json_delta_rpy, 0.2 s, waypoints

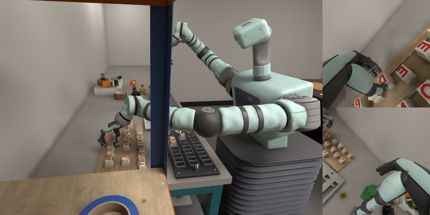R 468 -340 323, 0 0 -100, 100 0 0, 81, tips 13 -10 103, 18 89 104, 3 90 105. L 744 20 45, 4 0 -100, -100 1 -4, 27, tips 12 -20 105, 18 -59 105, 3 -59 105. Base. Camera 637 689 470, -14 -92 -37, -99 15 2

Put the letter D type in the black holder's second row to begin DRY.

{"right": {"position": {"x": 0.2, "y": 0.1, "z": -0.1}, "rotation": {"roll": 0.0, "pitch": 0.1, "yaw": 0.0}}, "left": {"position": {"x": -0.2, "y": -0.2, "z": -10.9}, "rotation": {"roll": 0.0, "pitch": 0.0, "yaw": -0.8}, "grip": 0.24, "thumb": {"thumb_x": 0.0, "thumb_y": -5.0, "thumb_z": 0.0}, "index": {"index_x": 0.0, "index_y": 5.0, "index_z": 0.0}, "middle": {"middle_x": 0.0, "middle_y": 5.0, "middle_z": 0.0}}}
